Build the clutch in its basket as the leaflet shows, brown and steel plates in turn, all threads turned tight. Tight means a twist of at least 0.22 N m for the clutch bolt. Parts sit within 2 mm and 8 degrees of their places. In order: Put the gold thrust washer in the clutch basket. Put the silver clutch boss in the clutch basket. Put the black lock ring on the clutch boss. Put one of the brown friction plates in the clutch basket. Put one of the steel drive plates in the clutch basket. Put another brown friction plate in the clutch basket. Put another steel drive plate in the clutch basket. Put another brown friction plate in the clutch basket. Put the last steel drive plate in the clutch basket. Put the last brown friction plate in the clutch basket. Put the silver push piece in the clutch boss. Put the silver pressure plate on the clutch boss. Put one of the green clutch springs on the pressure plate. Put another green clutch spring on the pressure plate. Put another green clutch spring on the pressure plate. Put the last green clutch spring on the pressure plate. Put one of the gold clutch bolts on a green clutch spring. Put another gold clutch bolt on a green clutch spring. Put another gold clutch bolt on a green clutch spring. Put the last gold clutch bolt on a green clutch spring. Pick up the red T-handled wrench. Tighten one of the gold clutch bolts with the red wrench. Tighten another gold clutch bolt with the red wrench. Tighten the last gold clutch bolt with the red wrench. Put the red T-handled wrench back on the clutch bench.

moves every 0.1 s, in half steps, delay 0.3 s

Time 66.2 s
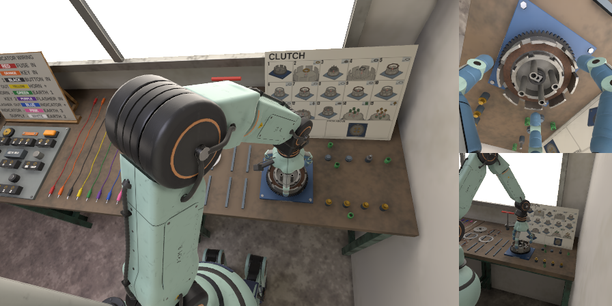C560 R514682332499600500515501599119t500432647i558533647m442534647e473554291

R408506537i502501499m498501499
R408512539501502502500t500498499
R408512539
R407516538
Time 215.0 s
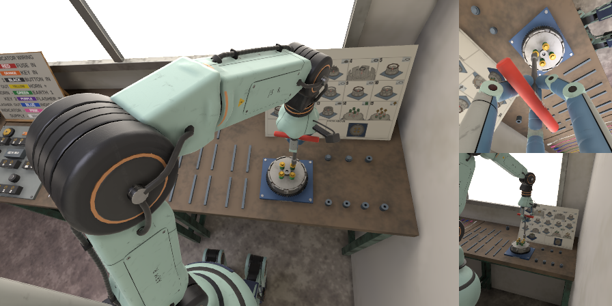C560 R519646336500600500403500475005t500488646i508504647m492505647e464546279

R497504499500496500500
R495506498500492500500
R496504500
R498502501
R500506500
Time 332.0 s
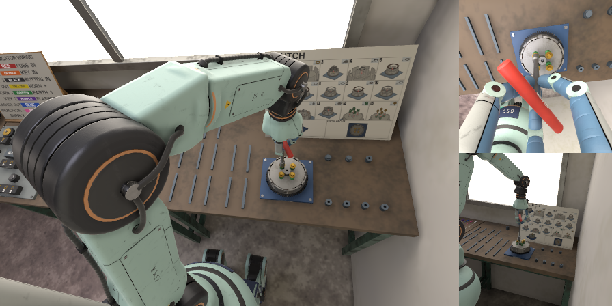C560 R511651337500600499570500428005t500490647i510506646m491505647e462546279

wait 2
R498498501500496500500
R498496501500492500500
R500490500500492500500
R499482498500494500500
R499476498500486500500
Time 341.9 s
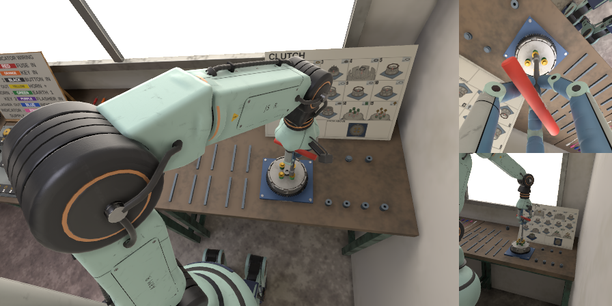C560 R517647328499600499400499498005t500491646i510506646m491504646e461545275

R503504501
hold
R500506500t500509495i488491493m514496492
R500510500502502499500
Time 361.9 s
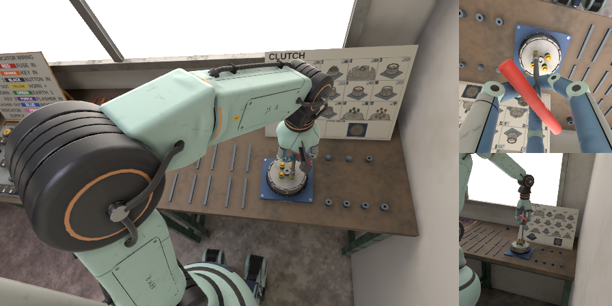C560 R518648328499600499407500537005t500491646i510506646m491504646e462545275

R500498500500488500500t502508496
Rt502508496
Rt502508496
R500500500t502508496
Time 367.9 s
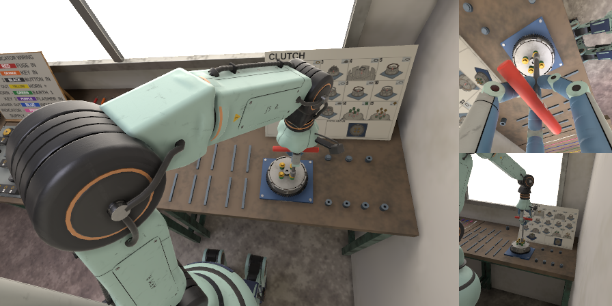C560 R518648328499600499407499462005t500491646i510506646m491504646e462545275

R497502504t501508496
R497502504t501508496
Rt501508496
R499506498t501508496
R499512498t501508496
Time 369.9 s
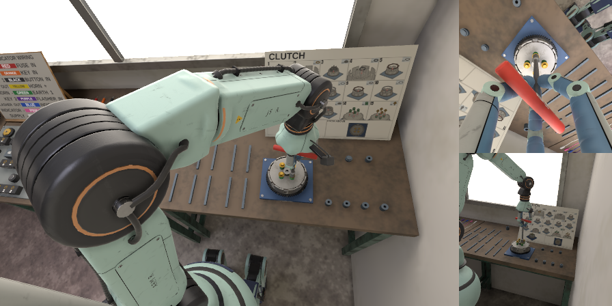C560 R518651328499600499400499492007t500490646i511506646m490505646e462545276

R494500519500538500500
R499500519500552500500
R506500515500568500500i500501501
R512500509500582500500
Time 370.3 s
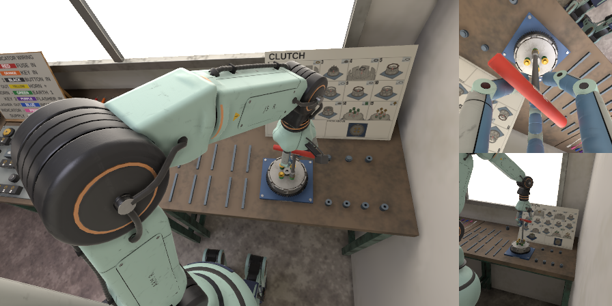C560 R516651330499600499400499501025t500479646i519510646m483510646e462545277

R518500504500586500500
R518500499500588500500
R517500493500588500500
R516500491500582500500t500499501
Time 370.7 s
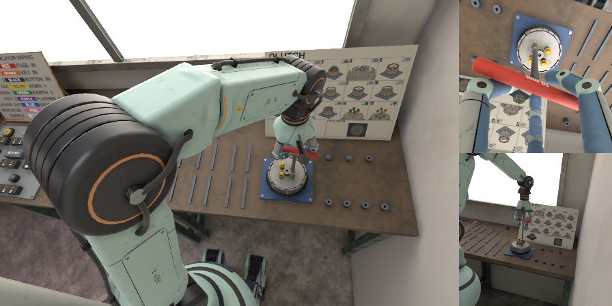C560 R517651333500600499409500541030t500478646i520511646m480512646e464546279

R511500494500560500500i498500499
R505500497500536500500
R502500499500516500500i495501498
Ri494501498
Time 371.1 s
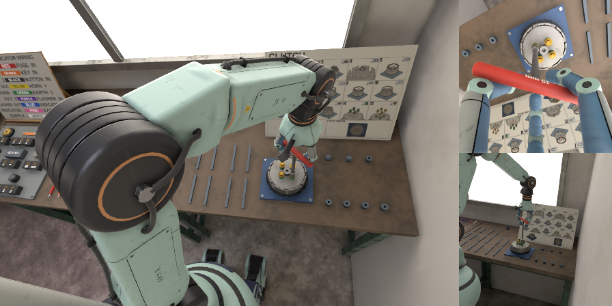C560 R521651332499600499458500591031t500478646i523511647m480512646e465547279

R500500500i493502499
Ri493502499
R500500500500498500500t500499500i492502499
R495500503500474500500i492502499
R490500503502446499500i492502499
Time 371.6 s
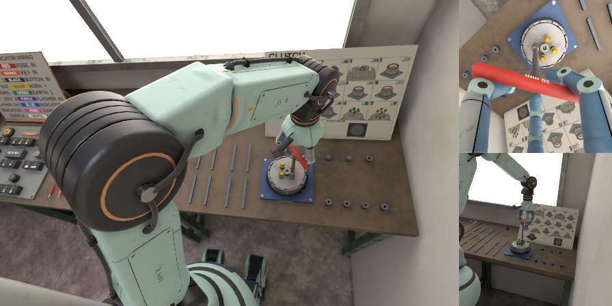C560 R521651332499600499472501596032t500477647i523510646m480512646e466547279

R485500497502426499500
R483500489500420500500i501499500
R485500481498434501500i504499501
R491500480500454500500t500501500i505499501
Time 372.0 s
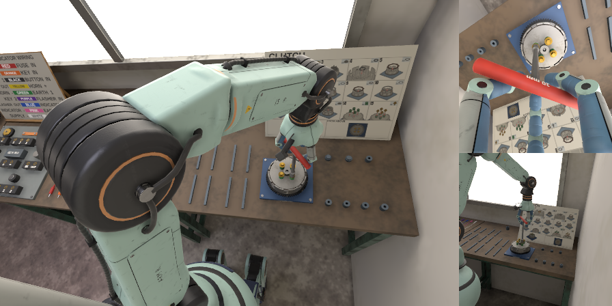C560 R521651332500600499458501591030t500477647i518512646m480512646e465547279

R498500483500476500500
R499500489
R500500496
hold
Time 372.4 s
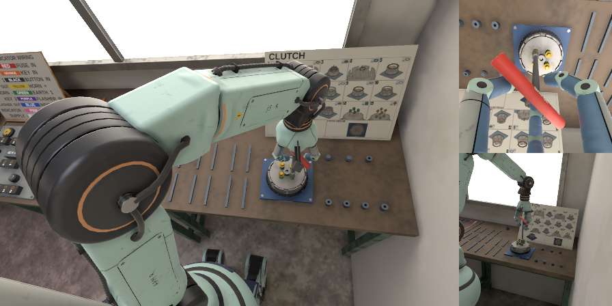C560 R517651329500600500417500555030t500476647i518512646m480512646e462545277

hold
Rt500505500i496497500m504498500
hold
Rt500505500i496497500
Rt500505500i496497500m504498500
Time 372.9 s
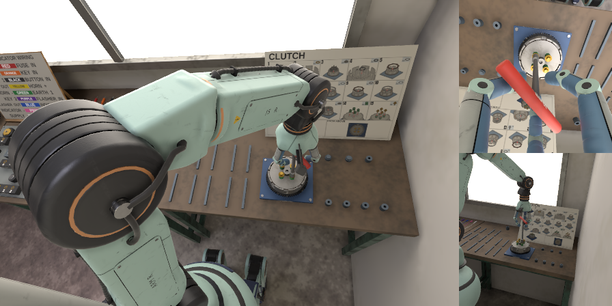C560 R517651328500600499415500552030t500477647i520512647m480512646e462545276

Rt500505500i496498500m504498500
Rt500505500i495498500m504498500
Rt500505500i495498500m504498500
Rt500505500i495497500m504497500
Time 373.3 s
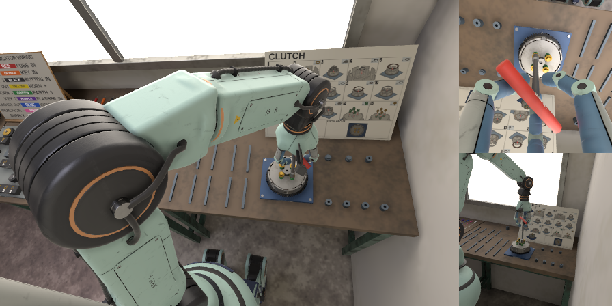C560 R517651328500600499415500553020t500483647i516509647m484510646e462545276

Rt500505500i495497500m504497500
Rt500501499i499499499m504497500
Rt500503499i496497498m503499499
Rt500507496i491494494m508496495
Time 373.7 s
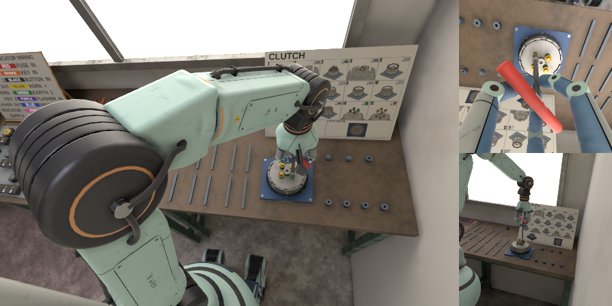C560 R517651328500600499415500553009t500489647i511507647m488507647e462545276

Rt500511495i486492492m511494493
Rt500508495i488494493m509495494
Rt500507496
Ri489494494
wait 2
R502498499500496500500
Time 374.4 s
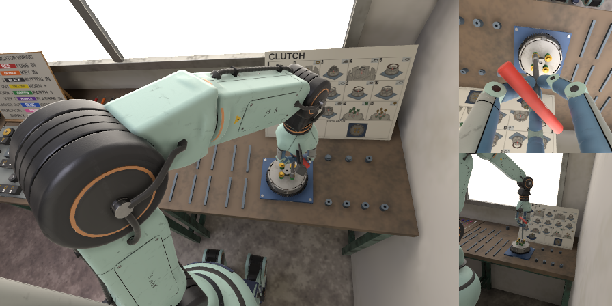C560 R517651328500600499415500553005t500491646i509505647m490506646e462545276

R501496497500492500500t500508496i488494493m510495494
R501490497500492500500
R500480500i488493493
R498468505500498500500m511495494
R493460516500498500500
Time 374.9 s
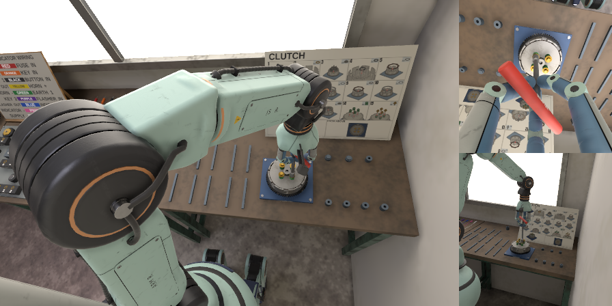C560 R518650327500600499413500549005t500491646i509506647m490506646e462545276

R475472546500496500500t500509495i486493492m512494493
R459492575500490500500t500510495i485492491m513493492
R452506590500484500500
R453510592501478502500
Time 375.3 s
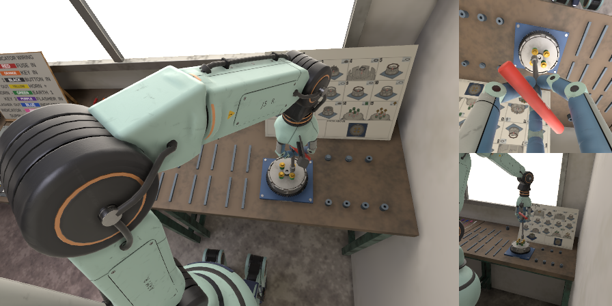C560 R516643330500600499412500548005t500491646i509505647m490506646e460544274

R452512590501474502500
R452514590503472501500
R452516590503470501500
R453518590501470502500
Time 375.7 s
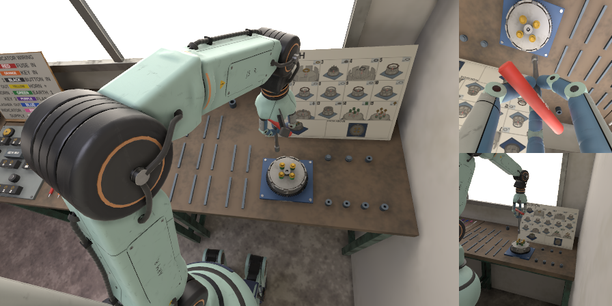C560 R506645349500600499406500535004t500492646i509505647m490506646e462547282

R453518590501472502500
R453518590503472501500
R453520590503470501500
R453520590503470501500
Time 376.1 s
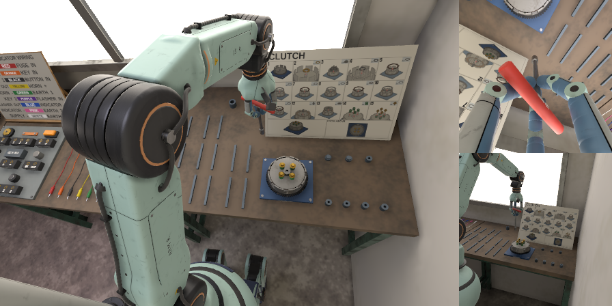C560 R496648368500600498401500514004t500492646i509505647m490506646e463553293

R453522590502472499500
R454522587502472499500
R455524589503472501500
R454524587501474502500
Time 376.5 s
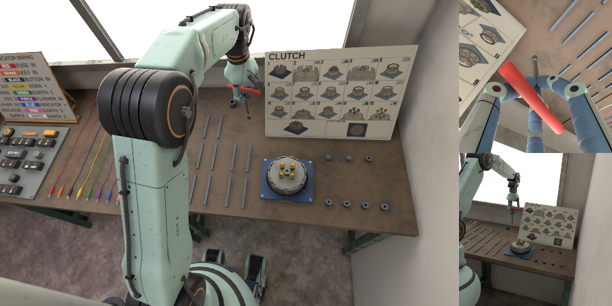C560 R487652385500600499400500495004t500492646i509505647m490506646e463562307

R454528587501478502500
R457530580503484501500
R469528560
R480524538
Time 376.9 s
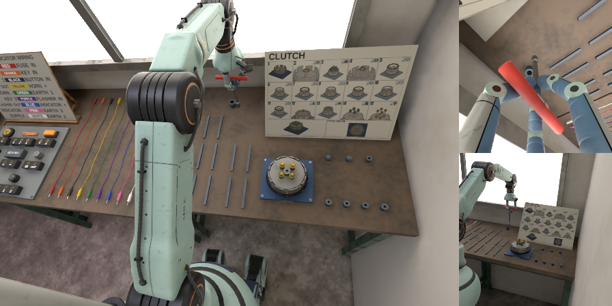C560 R476658407500600498404499473004t500492646i509505647m490506646e460577322

R492514518
R497504506500498500500
R500498500
hold
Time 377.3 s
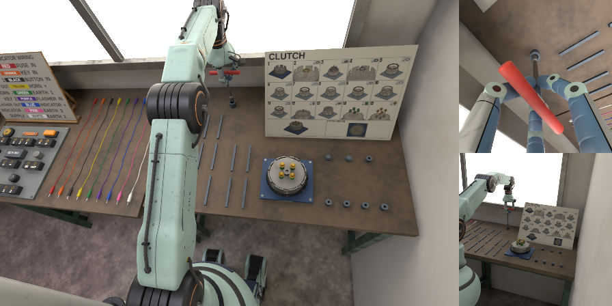C560 R470664418500600499405499468004t500492646i509505647m490506646e458595332

hold
hold
R501502497
R502504495i485493491m514494492
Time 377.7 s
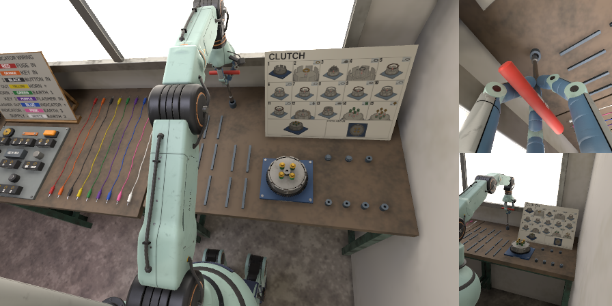C560 R470664419500600499406499467004t500492646i509505647m490506646e458596333

hold
R500500500
R500502500
hold
hold
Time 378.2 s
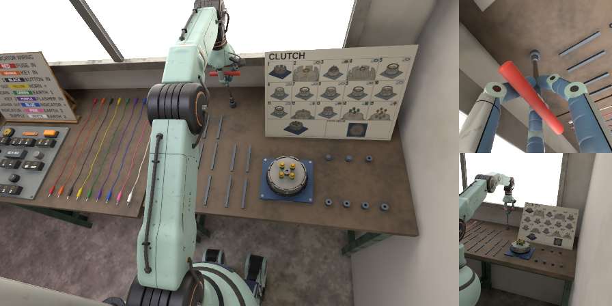C560 R470665418500600499406499467004t500492646i509506647m490506646e458595332

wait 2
R500500500
R500502500
R500506500
R500506500
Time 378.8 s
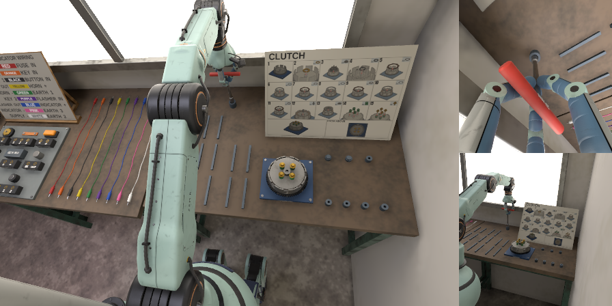C560 R470665418500600499406499467004t500492646i509506647m490506646e458595332

R499504498
R499502498
hold
hold
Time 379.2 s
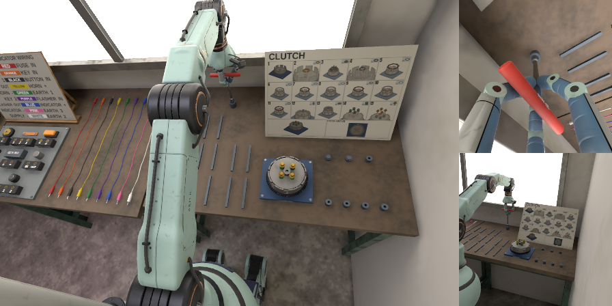C560 R470666418500600499406499467004t500492646i509506647m490506646e458595333

R501506502
R500512504
R501516506
R500516504
R501514502
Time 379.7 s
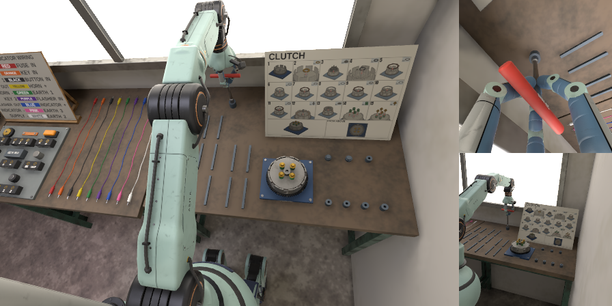C560 R470667418500600499406499467004t500492646i509506647m490506646e458595333

R500512500
R500508500
R500506500
hold
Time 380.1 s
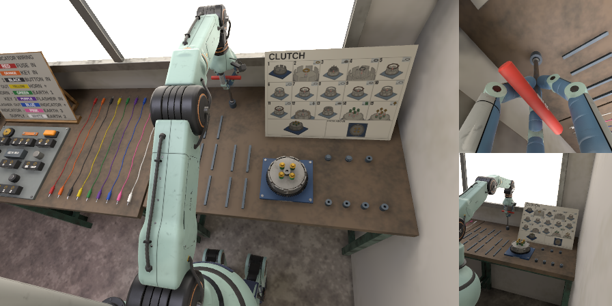C560 R470671419500600499406499467004t500492646i509506647m490506646e458598334

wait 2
Rt500504498i492497496m507497496
Rt500501500i499500500m501500500
Rt500498500i502501500m498501500
R500500500t500496500i504502500m497502500
Rt500488499i509505499m491505499
Rt500476500i519511499m480512500
